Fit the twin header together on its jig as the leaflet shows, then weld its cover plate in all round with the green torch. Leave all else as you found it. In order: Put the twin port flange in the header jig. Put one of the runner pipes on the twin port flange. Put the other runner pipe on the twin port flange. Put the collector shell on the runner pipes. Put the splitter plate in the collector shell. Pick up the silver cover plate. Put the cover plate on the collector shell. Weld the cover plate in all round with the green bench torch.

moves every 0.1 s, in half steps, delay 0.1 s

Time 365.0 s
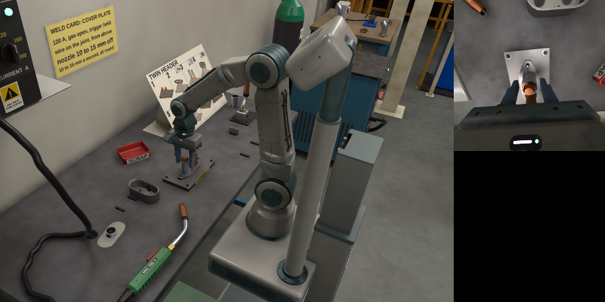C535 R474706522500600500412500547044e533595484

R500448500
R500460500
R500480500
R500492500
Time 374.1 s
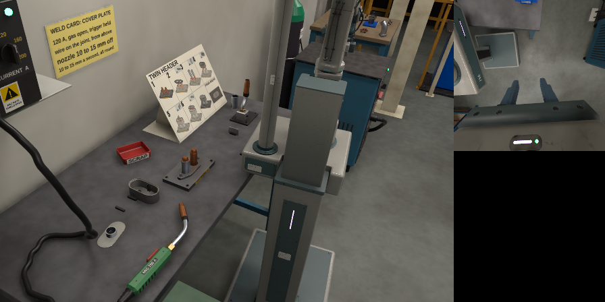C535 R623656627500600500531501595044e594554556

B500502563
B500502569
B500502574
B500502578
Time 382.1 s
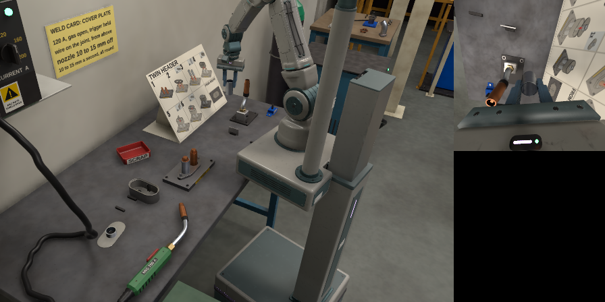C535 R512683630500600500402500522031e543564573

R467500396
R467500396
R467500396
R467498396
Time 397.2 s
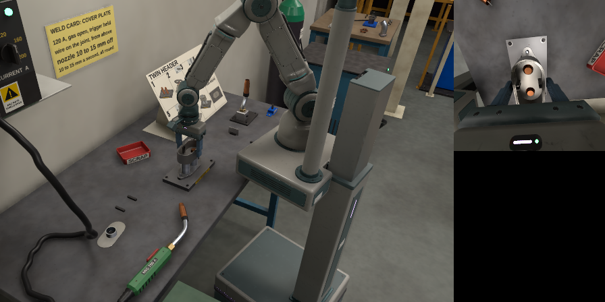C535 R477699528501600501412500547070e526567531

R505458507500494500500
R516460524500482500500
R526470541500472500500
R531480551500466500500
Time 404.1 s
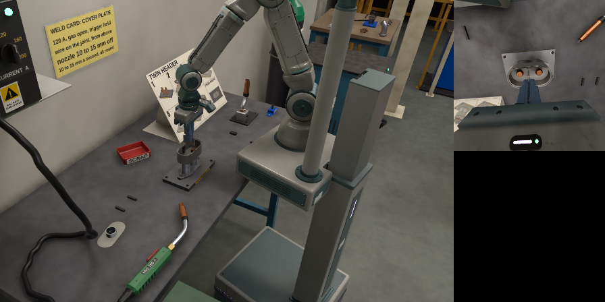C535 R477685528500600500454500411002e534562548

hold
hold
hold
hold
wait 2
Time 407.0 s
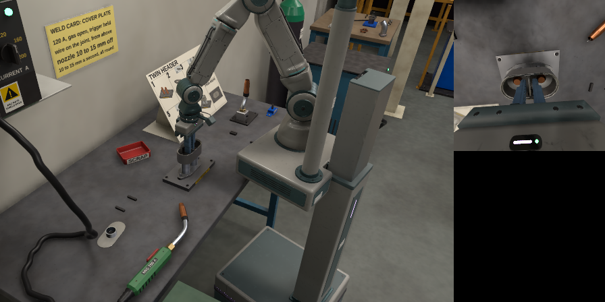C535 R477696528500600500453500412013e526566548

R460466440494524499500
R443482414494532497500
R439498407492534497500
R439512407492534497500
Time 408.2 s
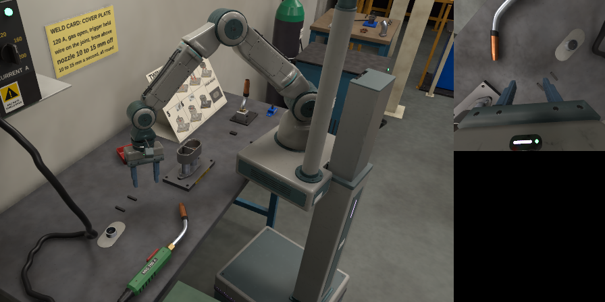C535 R445698480501599487410495458056e504586524

R441526411492534495500e461574450
R441526411492532495500e465580446
R443524414494532495500e470586445
R451520429494526495500
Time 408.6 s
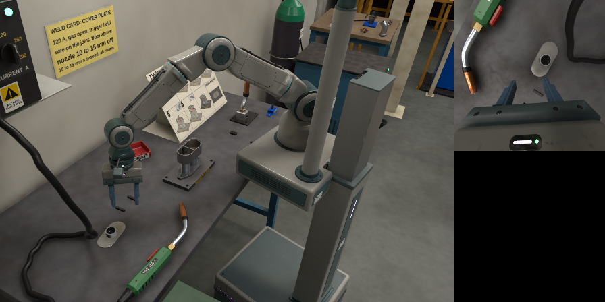C535 R433704461502598482402498481056e496602513

R465514448496520498500
R481508472496512500500
R493506489
hold
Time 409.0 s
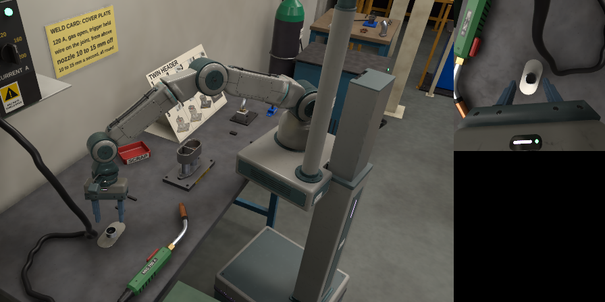C535 R425707449501598480400501496056e493615505

R500502502
hold
hold
hold
R500518502
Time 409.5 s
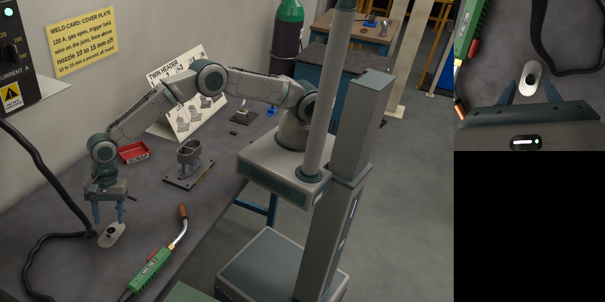C535 R425708449501598479400500496056e492615506

R500536502
R498548502
R498546500
R500540502
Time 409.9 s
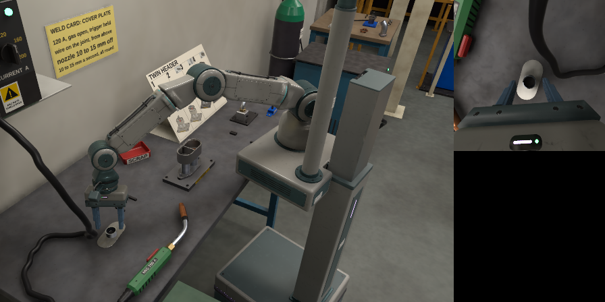C535 R425715449501598479400500496056e491619505

R500528500
R500518500502500500500
R500508500
hold
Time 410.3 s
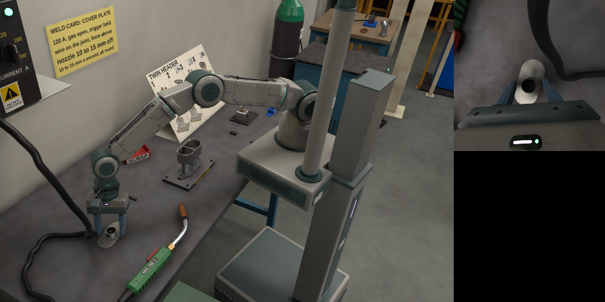C535 R425721449501598480400500496056e490623504

hold
R502500502500500500464
R500502500
hold
hold
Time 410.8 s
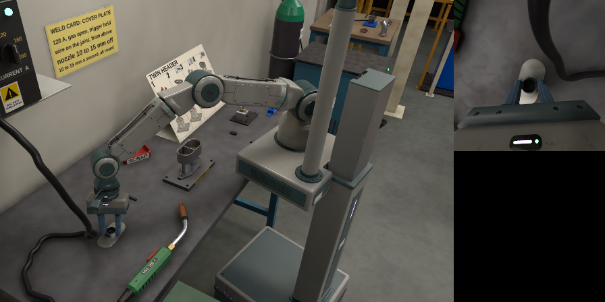C535 R425721449501598480400500496031e490623504

hold
hold
R502482500
R504458504
R510430515
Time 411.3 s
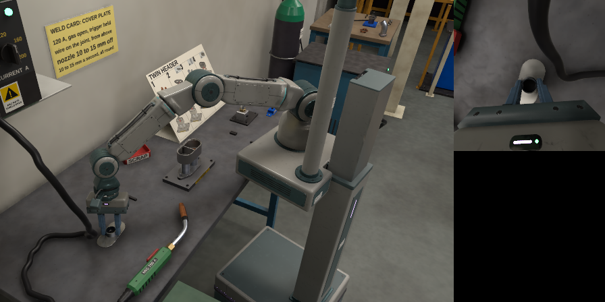C535 R425719449501598480400500496031e490623504

R521412530498502500500
R530406545498504500500
R538408558500506500500
R545418567500506500500
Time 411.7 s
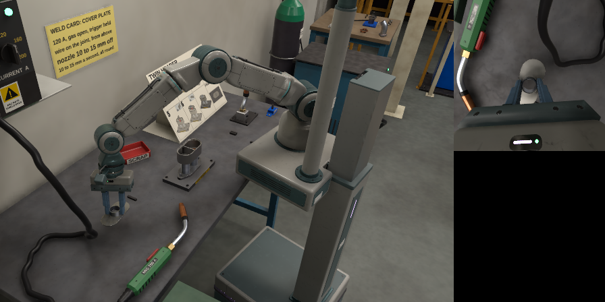C535 R429701456500598479400500498031e495606510

R551428576500506498500
R558442584500504498500
R561454589500504498500
R563466593502504500500
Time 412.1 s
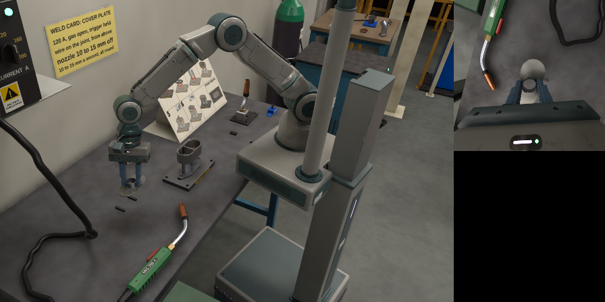C535 R440688473499598479400500502031e505586520

R563476595500504500500
R564486597500504498500e550448559
R566494597500504498500
R564498597500504498500
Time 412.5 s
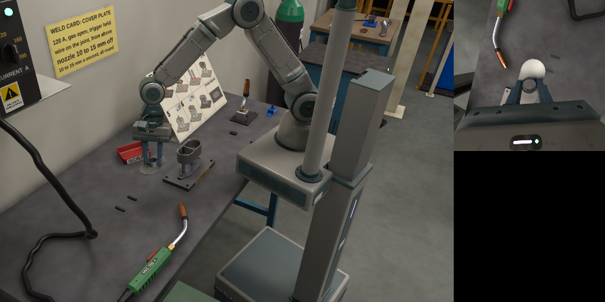C535 R454683492499598479400500505031e516573532

R565498595500504500500
R564498597500504500500
R564500597
R563504593500504498500
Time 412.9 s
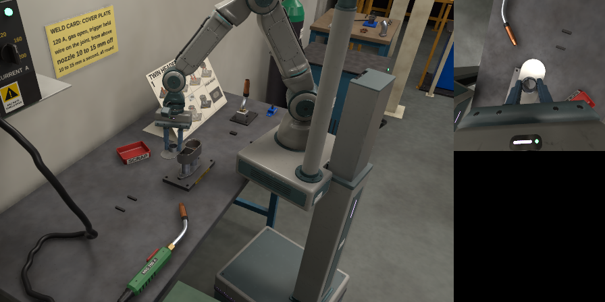C535 R467683512498598479400500508031e528565542

R558510584
R540520556
R519526530502502500500
R505520509
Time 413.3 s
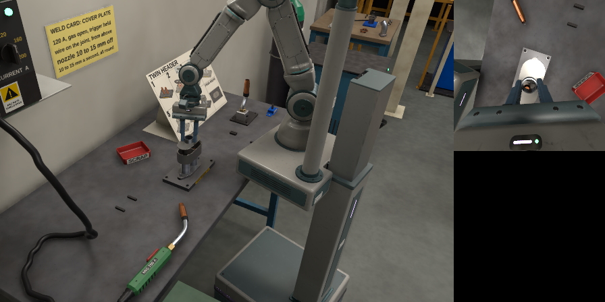C535 R478686527498598479400500509031e535561548

R502510502
hold
hold
R498500500
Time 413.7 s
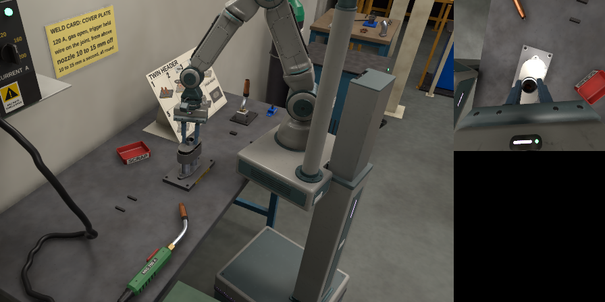C535 R478688528498598479401500510031e534562548

hold
R500500500
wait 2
R500506500
R500512502
R498514502
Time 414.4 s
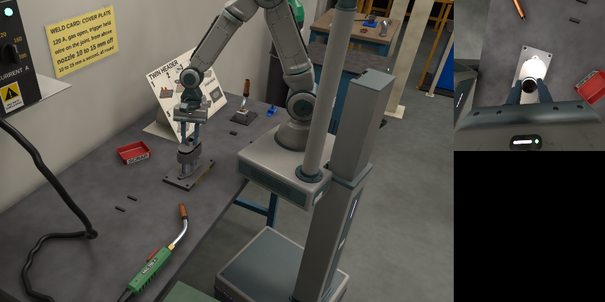C535 R478689528498598479401500510031e533562549

R500512502
R500510500
R502510500
R500510500
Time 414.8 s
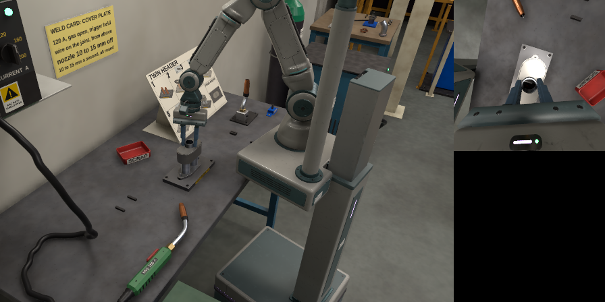C535 R477691528498598480401500510031e531563549

hold
hold
R502506498
R502504496
R502502496
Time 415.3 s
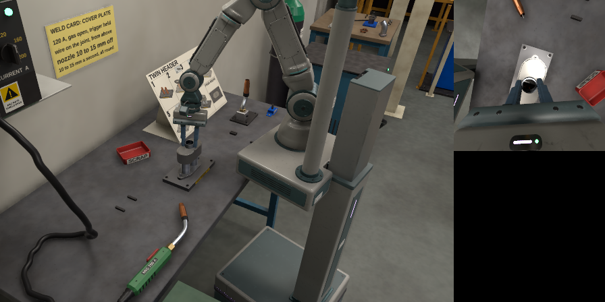C535 R477691528497598480401500510031e531563549

R502502498
R504502500
R506502503
R506502505
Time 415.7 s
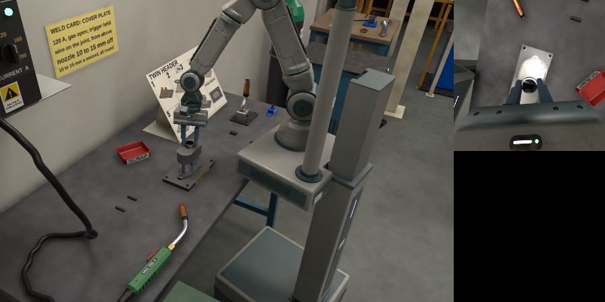C535 R478692528497598479401499511031e531563549

R503502506
R501502506
R499502506
R497500506
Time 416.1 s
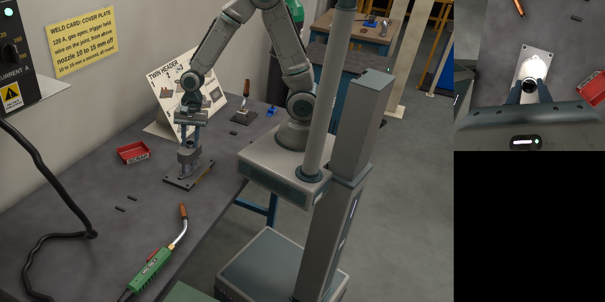C535 R478692528497598479401500510031e531564549

R496502504
R494502501
R494500499
R496502498
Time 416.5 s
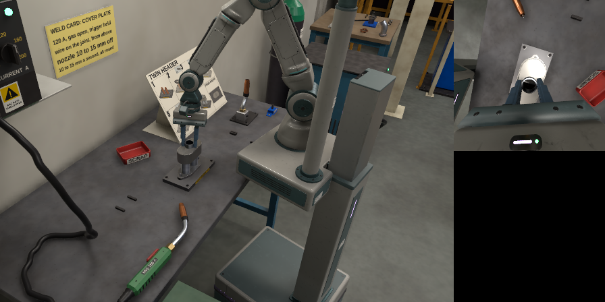C535 R477692528498598479401500510031e531564549

R496502496
R499502494
R501502494
R502504498
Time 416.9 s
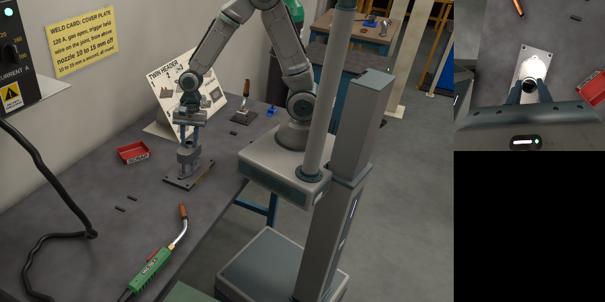C535 R477692528498598479401500511031e531564549

R502506502
hold
hold
R500504504
R495502506
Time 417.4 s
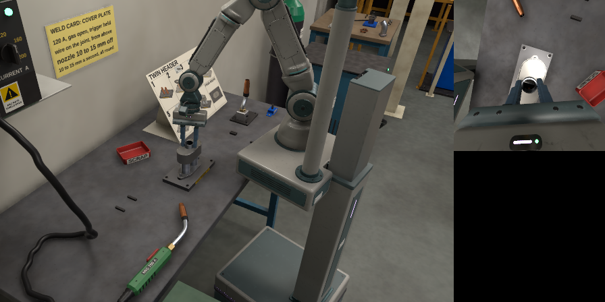C535 R477692528498598479401500510031e531564549

hold
hold
R496502500
R496502496
